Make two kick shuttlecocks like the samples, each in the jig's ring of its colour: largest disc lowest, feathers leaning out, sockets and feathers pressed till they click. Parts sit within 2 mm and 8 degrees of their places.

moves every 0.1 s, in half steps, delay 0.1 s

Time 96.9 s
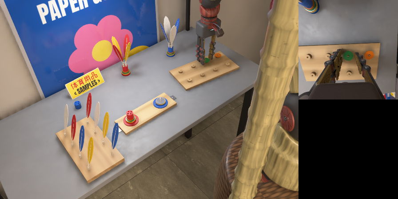C544 R548708526500600500588500547036e564567448

hold
hold
R500486497
R500474494
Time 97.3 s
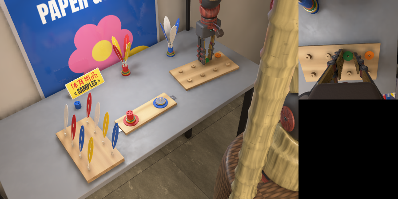C544 R548708526500600500588500547029e564567449

R492452486
R482440470
R460434447500498500500
R443442427499496499500
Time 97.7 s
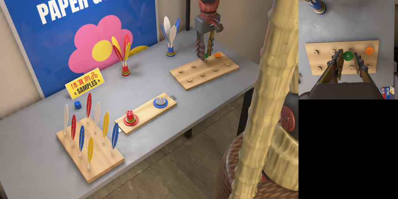C544 R546699523499600501588500547029e564561445

R425458408499494499500
R414474400499494499500
R410486393499492501500
R410486393499492501500
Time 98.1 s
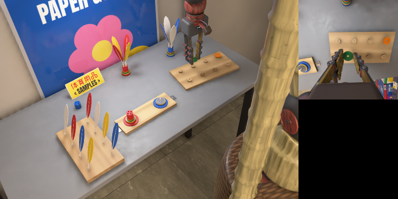C544 R531692505501600501586499551029e557551433

R411488391499492501500
R410488393499492501500
R410492393499492501500
R414496397497492500500
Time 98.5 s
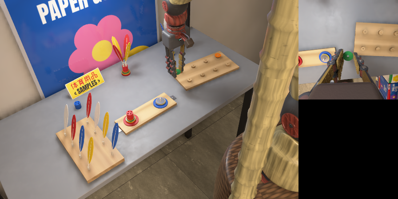C544 R512690483500600501583499556029e549544420

R428504411497492500500
R444510431497492503500
R465512456
R483510477
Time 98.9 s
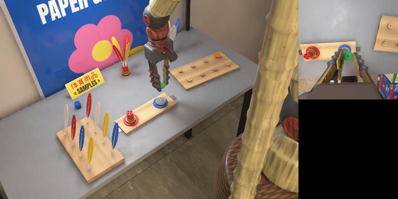C544 R498691467501600501580499560029e542542412

R494506491
hold
hold
hold
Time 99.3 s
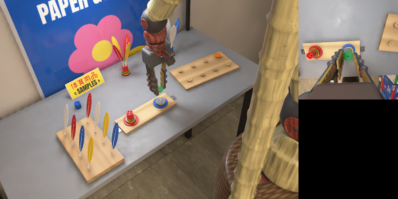C544 R497693465500600500580500560029e540543411

hold
hold
R504496499
R506496500
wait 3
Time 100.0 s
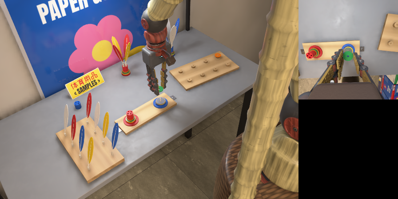C544 R497693465500600500580500560029e540543411

R501502499
R503508497500498500500
R504520496
R504526496
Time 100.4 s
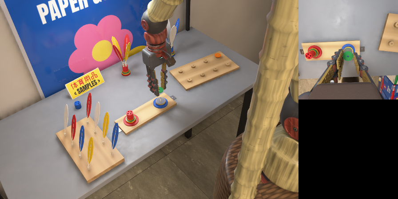C544 R497694465500600500580500561029e540544412

R506530497
R506528497
R504522496
R504512496
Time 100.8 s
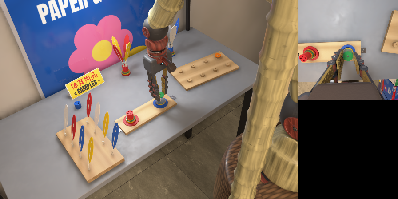C544 R498701465500600500579500561029e538547414

R501502499
hold
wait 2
R504498499
R504500499
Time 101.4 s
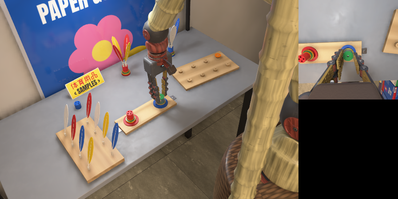C544 R498702465500600500579500561029e537548415

R503504497
R503506497
R503508497
R503508500
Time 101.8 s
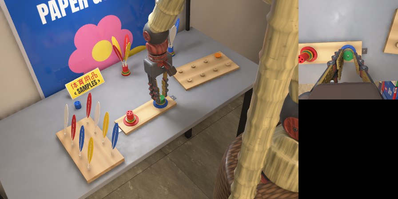C544 R498703465500600500579500561029e537549415

R503508500
R501508499
R501506499
hold
